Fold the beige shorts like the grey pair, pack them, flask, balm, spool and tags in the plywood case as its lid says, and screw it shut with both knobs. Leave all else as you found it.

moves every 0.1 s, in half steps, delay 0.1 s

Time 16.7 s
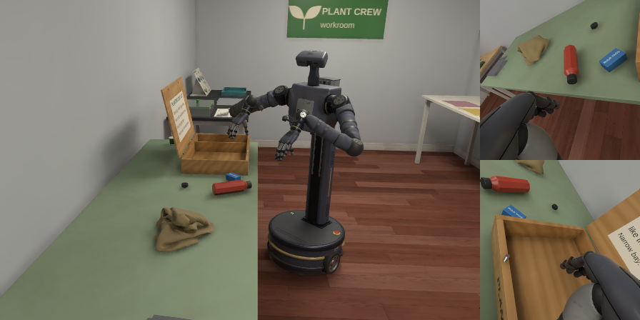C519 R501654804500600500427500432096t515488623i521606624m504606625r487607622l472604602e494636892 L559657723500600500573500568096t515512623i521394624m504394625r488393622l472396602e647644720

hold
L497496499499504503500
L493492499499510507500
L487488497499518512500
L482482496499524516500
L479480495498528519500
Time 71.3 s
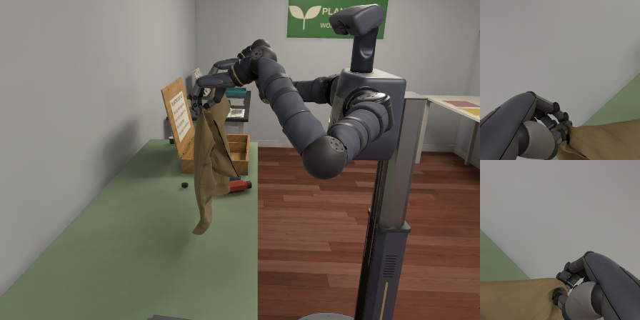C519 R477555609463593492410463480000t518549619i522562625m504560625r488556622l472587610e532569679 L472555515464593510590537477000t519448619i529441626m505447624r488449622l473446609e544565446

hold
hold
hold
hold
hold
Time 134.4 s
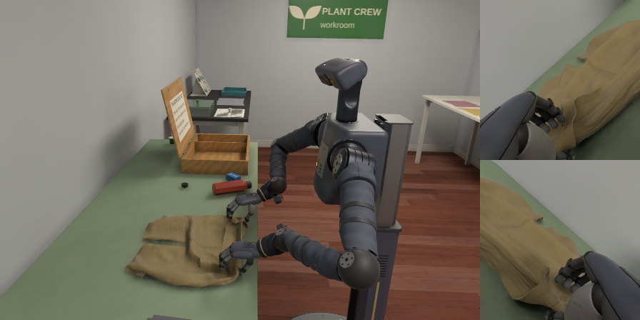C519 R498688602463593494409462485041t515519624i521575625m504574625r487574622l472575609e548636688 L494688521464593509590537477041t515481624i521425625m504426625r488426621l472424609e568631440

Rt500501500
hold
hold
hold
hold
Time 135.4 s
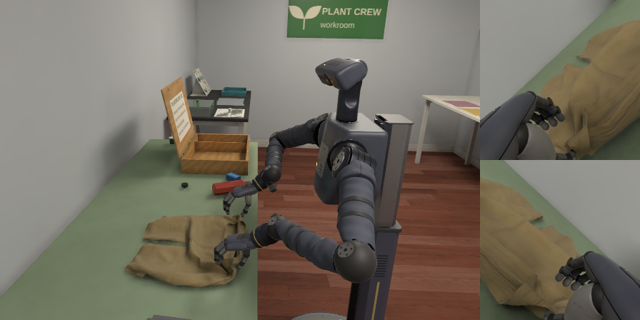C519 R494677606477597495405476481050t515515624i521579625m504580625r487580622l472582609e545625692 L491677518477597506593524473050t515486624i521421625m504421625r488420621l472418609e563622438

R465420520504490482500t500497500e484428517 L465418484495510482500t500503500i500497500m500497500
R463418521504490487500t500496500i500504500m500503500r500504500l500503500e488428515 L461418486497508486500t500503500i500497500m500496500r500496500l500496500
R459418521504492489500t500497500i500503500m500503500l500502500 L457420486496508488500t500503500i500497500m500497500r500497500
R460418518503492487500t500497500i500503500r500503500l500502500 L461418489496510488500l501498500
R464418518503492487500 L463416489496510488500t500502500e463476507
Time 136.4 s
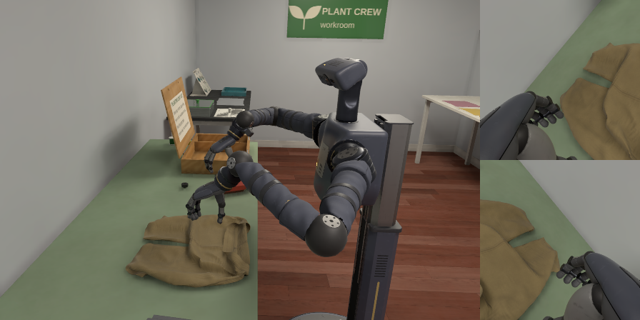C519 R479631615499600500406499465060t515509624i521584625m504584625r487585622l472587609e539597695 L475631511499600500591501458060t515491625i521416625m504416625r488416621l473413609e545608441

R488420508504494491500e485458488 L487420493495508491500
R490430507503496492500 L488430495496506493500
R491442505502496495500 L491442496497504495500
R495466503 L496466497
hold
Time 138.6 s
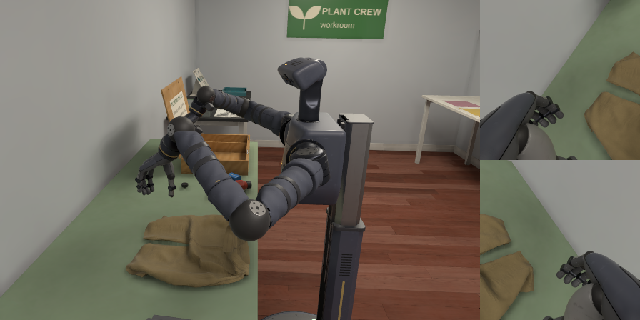C519 R445614618505600502408505462060t515509624i521584625m504584625r487585622l472587609e504589693 L441614510504600497589495454060t515491625i521416625m504416625r488416621l473413609e504604447

hold
R489520505500492500500r500499500 L489520496500508500500
R485538510498484501500t500502500l500499500 L485536492501516502500t500499500i500501500r500501500l500501500
R480552514498476501500t500501500i500499500m500499500 L479550486503524501500m500501500
R475558517499470503500i500499500m501500500r500498500l500498500 L474560484504530503500m500501500l500502500
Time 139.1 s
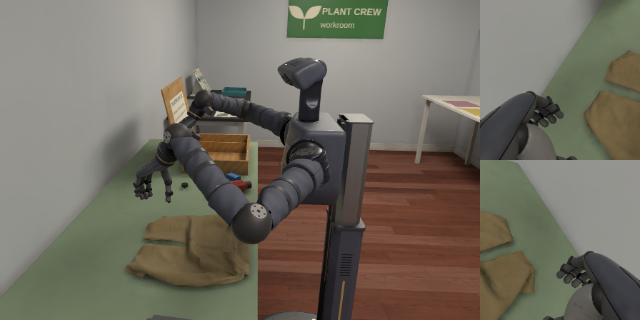C519 R442621619504600502412505452059t515510624i521584625m504584625r487584622l472586609e505593694 L437621509504600498583495445059t515490625i521417625m504416625r488416621l473414610e506607446

R471566519497466504500t501505500i500497500m500498500 L470568484502534504500t500495500i500503500m500502500
R470570520497464504500t500502500m500498500 L468570485502536504500t500498500i500502500r500501500
R470570520497464504500t500505500 L470568486504536503500t500495500i500503500
R471570517497466504500t500499500r500499500l500499500 L470568486504534503500t500501500i500501500r500502500l500501500
R473568514497466504500t500499500m500499500 L471566488502532504500t500501500m500501500
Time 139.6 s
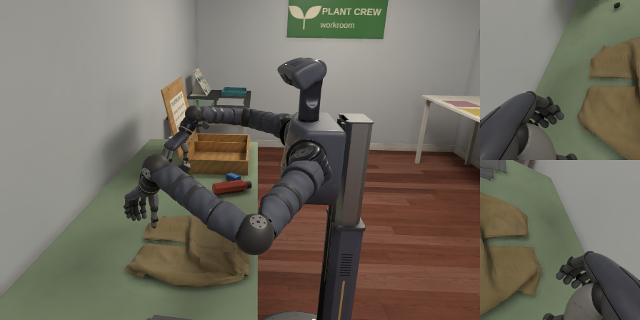C519 R434640624501600501432501426053t515514624i521582625m504582625r487583622l472584609e507603695 L429639505501600500561499421053t515486625i521420625m504418625r488417621l473416610e506614447

R474564511496464502500t501500500r500498500l500499500e490528489 L473566491502532504500t500500499
R477560507496464502500t501500500i500499500m500499500e487522487 L477562494504532503500t500499500m500501500
R478560505496466502500t500501500l500499500 L478560496505530502500t500499500i500501500r500501500l500501500
R479560504496466502500t500505500i500497500m500498500 L480560496504528503500m500501500
R481558503495464503500t499501500i500499500m500499500r500499500l500499500 L481558498504528503500t500499500r500502500
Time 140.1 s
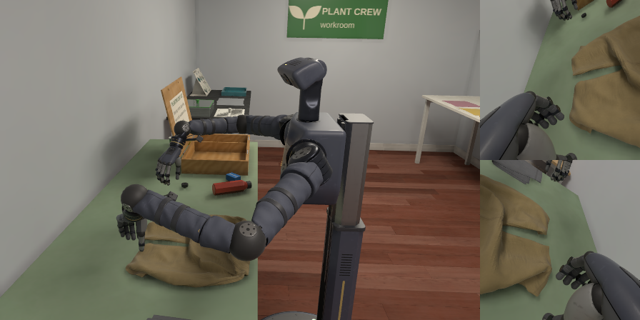C519 R427656626500600497459497409052t515514624i521581625m504581625r487581622l472583609e502611690 L422656504500600503537503407052t515487624i521420625m504419625r488419621l473417610e502622453

R481554503495464503500t500505500i500497500m500498500 L482554500504530503500m500502500
R483550502497466504500t500499500i500499500m500499500 L482550500504528503500m500501500l500501500
R485544501497472504500 L485544501504522503500m500501500
R488536499498480501500i500501500 L488536499503516501500
R493520499498490501500 L494518501500510500500
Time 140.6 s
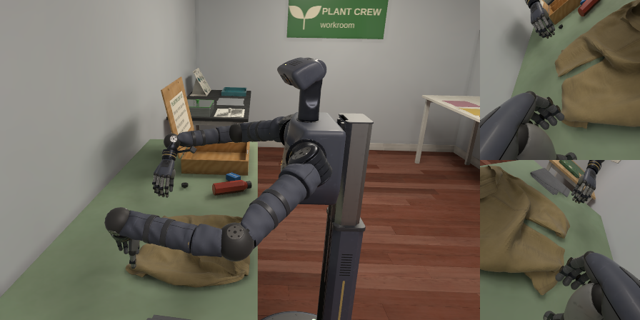C519 R423669626500600493486493401049t515515624i521579625m504579625r487580622l472582609e496618682 L418669504499600507515507401050t515486624i521420625m504420625r488420621l473418610e495627461

Rt500499500 L498504501
hold
hold
hold
R498504496500496500500 L496508502500506500500
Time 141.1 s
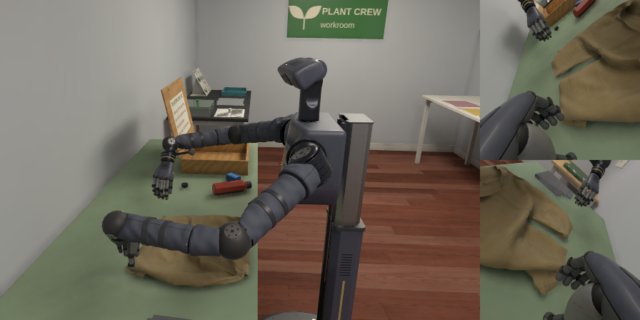C519 R423670626499600493487493401050t515515624i521579625m504579625r487580622l472582609e496619682 L418670504499600507513507401050t515486624i521420625m504420625r488420621l473418610e494627462

R496510493502492499500 L496514504500514500500
R496516488502488499500 L494522510500524500500
R495520487502484499500 L492528511498530501500
R495522485500484500500 L493532513498534501500
R494522483501484502500 L493532513498534501500
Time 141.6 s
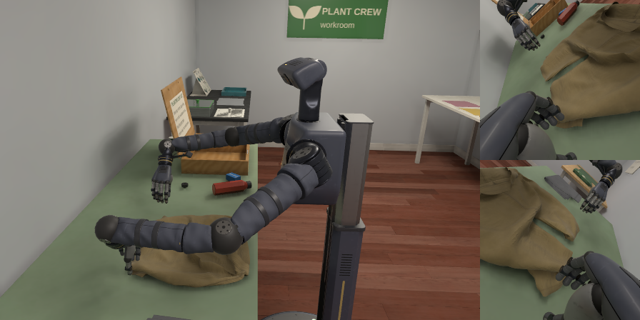C519 R422674623501600494499494400050t515515624i521579625m504579625r487580622l472582609e492621676 L416676506500600506491506401050t515486624i521420625m504420625r488420621l473418610e487627471

R495522485503484501500 L493532513498534501500
R496524484502484499500 L493532513497532499500
R495526482500486500500 L496532509497524499500
R495530482500488500500 L496532506500516500500
R497530481500488500500 L500534504500512500500
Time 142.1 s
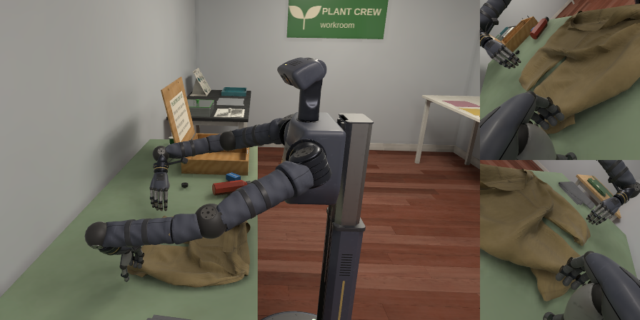C519 R420681619501600494512494401050t515515624i521579625m504579625r487580622l472582609e487623668 L415685509502600505466506406050t515486624i521420625m504420625r488420621l473418610e478625486

R499530480500490500500 L502532508500510500500
R499526485501494502500 L505520520
R500522491501496502500 L509508531
R501520493e492502488 L514506531
R501522493500498500500 L514508531
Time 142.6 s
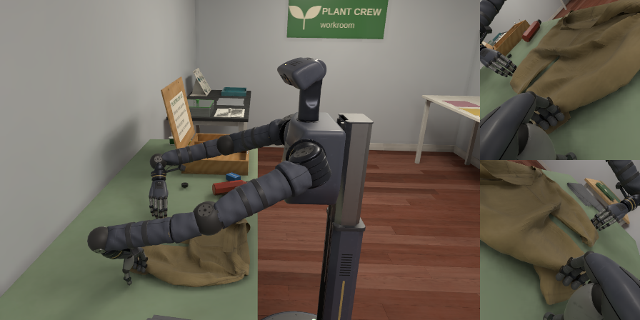C519 R420688615501600495518495402050t515515624i521579625m504579625r487580622l472582609e485626662 L417690514502600505462505408050t515486624i521421625m504421625r488420621l473418610e478627489

R498520496 L510510524
R500520500 L505510518e504504494
R500512500 L503508510e501500497
hold
Lt500497500
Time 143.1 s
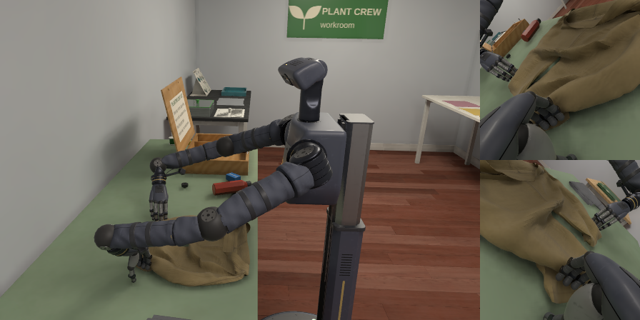C519 R420691615501600494518494402050t515514624i521579625m504579625r487580622l472582609e484627660 L418691518502600505462505407053t515488624i521421625m504421625r488420621l473418610e480629487

Rm500501500 Lt500496500
Rt500503500i500497500m500498500r500497500l500496500
Rt500507500m500499500r500493500l500493500 L500508496t500495500
Rt501514498i500493499m500497499 L500508487500496500500
Rt501522496i500489498m500494499l500496500 L502508477500492500500t500495500
Rt501520495i500489498m500493499r500497500l500497500 L503506470502492499500t501497500
Rt501517495i500489498m500492499r500496500l500496500 L503506465502492499500t502501501
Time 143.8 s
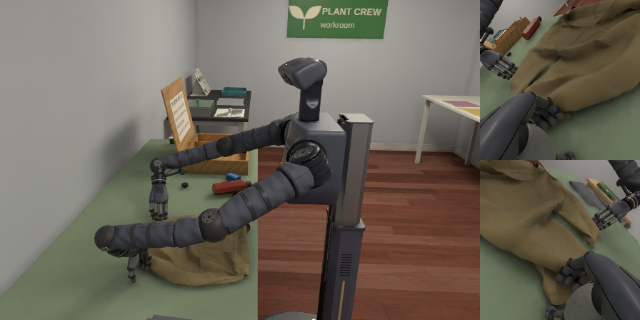C519 R420691615501600494518494402027t516530622i521571624m504575624r487573622l472575609e484627660 L418691515501600504466504406046t513481624i521420625m504421625r488420621l473418610e481630484

R501504502t501513496i500490498m500492499r500494500l500494500 L503506465501490497500t502503501
Ri499492499m500493500r500494500 L503506465499490498500t502505501
Rt501506499i499493499m500494500r500494500l500495500 L503508465500490500500t502506501
Rt500505499i500494499m500495500r500495500l500495500 L503508470500492500500t502507501
Rt500505499i500494499m500495500r500496500l500495500 L502508477501494497500t502508500
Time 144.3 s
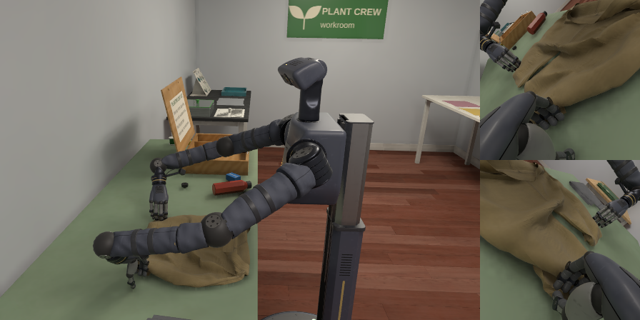C519 R420691615501600494518494402003t517545618i520560623m504565623r487565622l472568609e484627660 L418691507501600505473505404045t515480624i521420625m504421625r488420621l473418610e484630479

Rt501507498i500493498m500495500r500496500l501495500 Lt502509500
Ri500492498m500496500r500497500 L499508494500498500500t502509500
Rt501508497i500491498m500496500r500497500l500497500 Lt501508500
Rm500496500r500497500l500498500 Lt500507500
Rt500509496i499490497m500496499l500498500 L500506496
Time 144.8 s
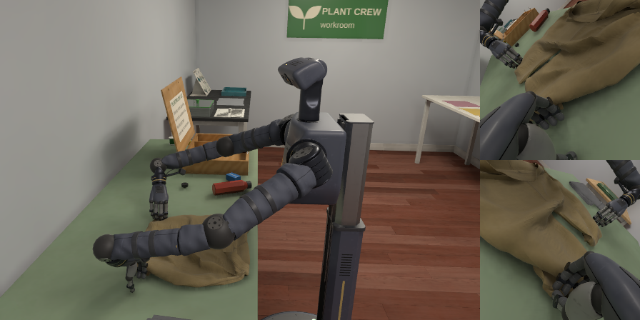C519 R420691615501600494519494402000t517545619i521559624m504560623r487560622l472562609e484627660 L418691505501600505475505403050t516486624i521420625m504421625r488420621l473418610e484630478

Rt501510496i499490497m500496499r500497500l500497500 L501500497
Rt501511496i499489497m500496499 L501492497t500504501
L500480500t500501501
Rt501512495m501496499r500498500l500499500 L500474504t499496500
Rt501513495i500488496l500498500 L502482517t499495500
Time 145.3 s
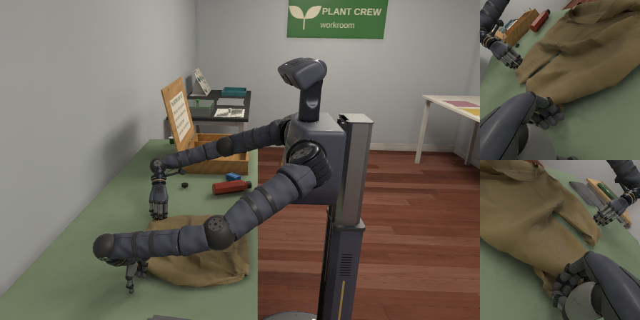C519 R420691614501600494519494402000t517545620i521559625m504558623r487557622l472558609e484627660 L419688505501600505476505403055t516491625i521420625m504421625r488420621l473418610e485629476

Rm500496499 L505494529
Ri499487495m500496499r500498499 L506500535
Rt501513494l500499500 L507502532
Ri499486495m500496499l500499500 L505512522
Rm500496499r500499500 L501524511
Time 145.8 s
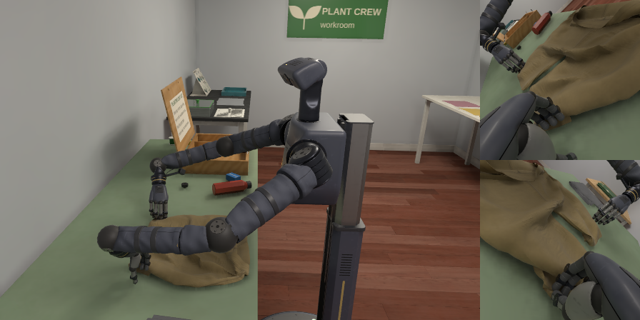C519 R420691615501600494518494402000t517546621i521559625m504556623r487554621l472556609e484627660 L420687512501600505475505403051t515486625i521420625m504421625r488420621l473418610e486632476

Rt501514494 L500526504
Rr500499500l500499500 L500520500
Rm500496499 L500512500
Ri499486495r500499500
Rl501499500
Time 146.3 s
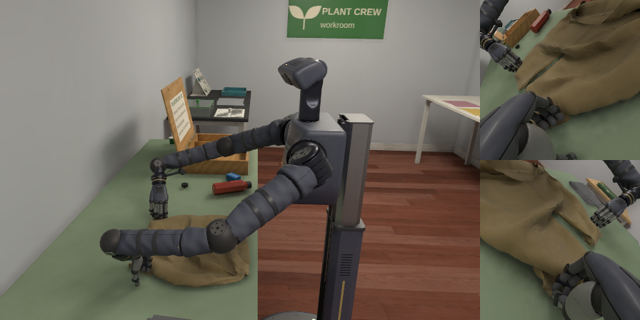C519 R420691615501600494518494402000t516546621i521558625m504555624r487553621l472555609e484627660 L421691513501600505476505403050t515486625i521421625m504421625r488420621l473418610e486633477

Rt501515493m501495498r500499500
Ri498486495 Lt500499500
R498502501l500499500 L500508500493498499500e501494493
R498500501r500499500 L500508500486496503500
R498494501 L500506500480496505500
R499490503i500485494 L502506495478494505500
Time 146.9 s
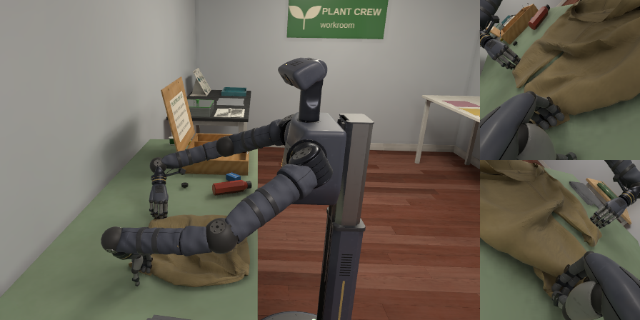C519 R420691615501600495518495402000t516546621i520558626m504554624r487552621l473554609e484627660 L421691513500600499477499403050t515486625i521420625m504421625r488420621l473418610e487632475

R499490503t502516493 L500508487483494502500
R497490504500502500500 L500510478491494500500i499501501
R496490502 L500512473496494500500
R496492502500502500500m500495498 L500512473498494501500i500503501
R498492501 L500514473
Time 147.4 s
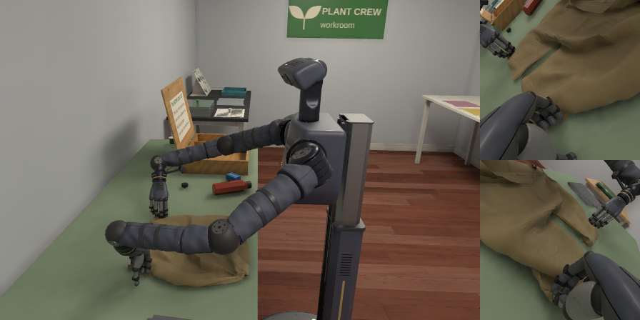C519 R420688616501600495518495402000t516547621i522557625m505555624r487551621l473553609e485626662 L421690510498600491482491402051t515486625i520418626m504420625r488420621l473418610e488631472

R499492503500502500500r500499500l500499500 L500514473496496500500i500505500
R497492504 L502514472496494500500i500505500
R497492504500502500500 L502514472496494500500i500506500
R498492501 L502514472497496499500
R498492501502502499500 L502512472497496499500i501505500
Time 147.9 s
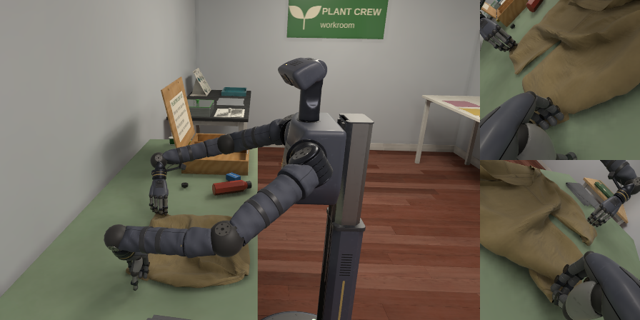C519 R420686617501600495516495401000t515547621i522556625m504554624r487551621l472553609e485625664 L421690505498600491486491401050t515486625i521420626m504420625r488420621l473418610e490631470

R497492504501504497500 L502512472495494498500
R497492504 L500512473496494500500
R499492503 L500512473496494500500
R498492501 L502512472
R498492501500502500500 L501512475496496500500i500504499
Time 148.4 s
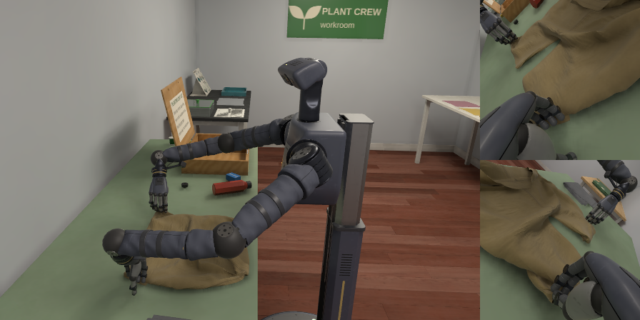C519 R420683618501600495514495401000t515547621i522556625m504554624r487551621l472552609e485624665 L421690499499600491491491401050t515486625i521421626m504421625r488420621l473418610e491630468

L501512479
R497498499
hold
Li499503500
hold
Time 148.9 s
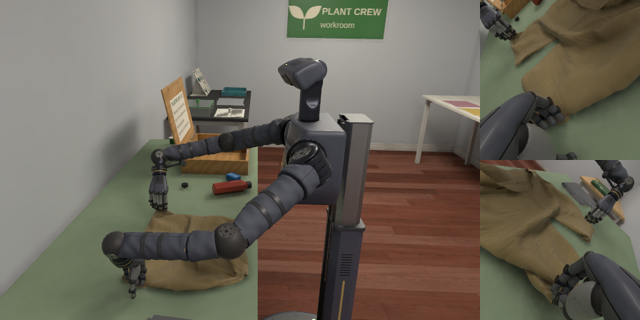C519 R420682618501600495513495401000t515547621i522556625m504554624r487551621l472552609e486623666 L421690497499600491492491401049t515485625i521422625m504421625r488420621l473418610e492630467

Li499502501
hold
hold
R497504499 Li500501500
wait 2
R499500498 L500512496
hold
Li500500501
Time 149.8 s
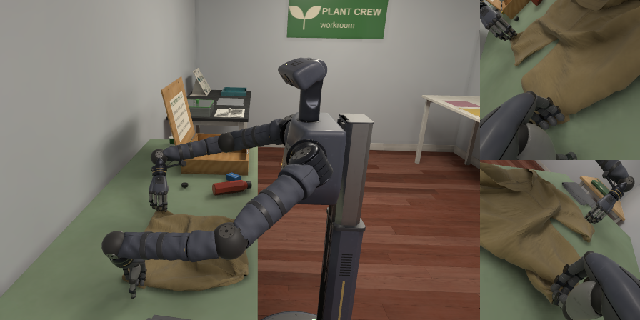C519 R420683618501600495513495401000t515547621i522556625m504554624r487551621l472552609e486624665 L421690497499600491492491401049t515485625i521422626m504421625r488420621l473418610e492630467

hold
Lm500499500
hold
Li500499500
hold
R497500504500502500500
R495500512500504500500
R491502522500506500500
R488502533500510500500
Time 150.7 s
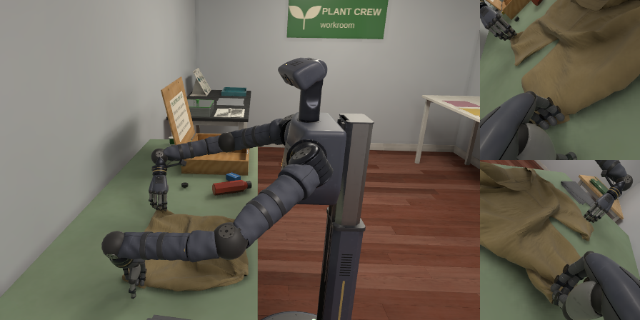C519 R419682620501600495511495401000t515547621i522556625m504554624r487551621l472552609e486623666 L421690497499600491492491401050t515485625i521421625m504420625r488420621l473418610e492630467

R487502540500512500500 Li500499500m501500500
R486500543500512500500
R486502543500512500500e505490513
R488502542500512500500
R488502542502512499500
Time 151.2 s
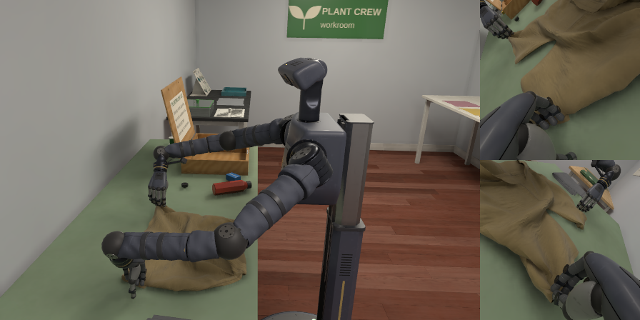C519 R416683632500600494500494400000t515547621i522556625m504555624r487551621l472552609e488622670 L421690497499600491492491401050t515485625i521421625m505421625r488420621l473418610e492630467

R489504541502512499500 Lm499500500
R491506545501512502500
R493506544501512502500
R493504539500510500500 Li499499501
R492504529500508500500
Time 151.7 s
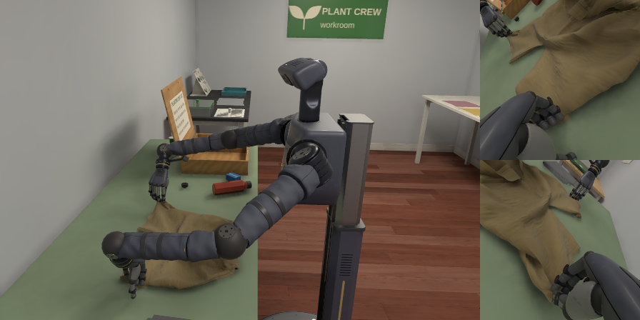C519 R414683643500600495489495401000t515547621i522556625m504555624r487551621l472552609e489622672 L421690497499600491492491401049t515485625i521421625m504421625r488420621l473418610e492630467

R496502518
R497502508 Li500498500
hold
hold
hold
hold
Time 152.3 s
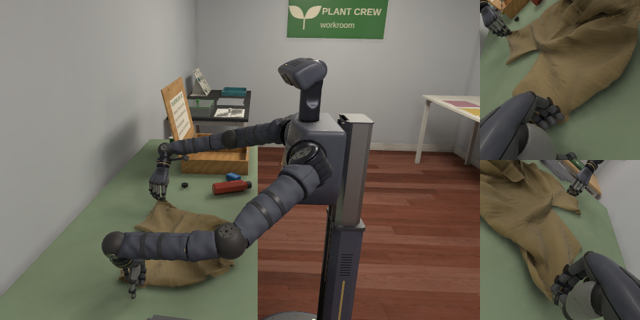C519 R414684645499600495488495401000t515547621i522556625m504555624r487551621l472552609e490622673 L421690497499600491492491401050t515485625i521421625m504421625r488420621l473418610e492630467

L500504496499500498500
L499494494502500499500
L498480492506500499500
L499464489509498500500
L501460484509496500500i500501500
L501466479509496500500
